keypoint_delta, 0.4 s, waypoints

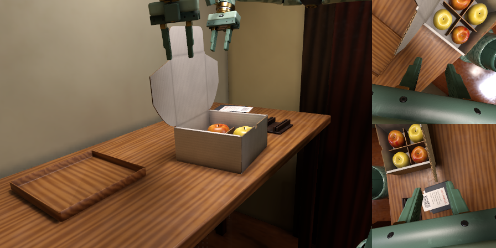R 118 40 1058, -22 91 -36, -84 2 54, 42. L -17 36 718, 5 99 9, 99 -4 -15, 42. Base. Camera 352, -2 29 96, 100 6 0

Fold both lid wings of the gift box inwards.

R499503499 L424498518495500467512499515 B500500500
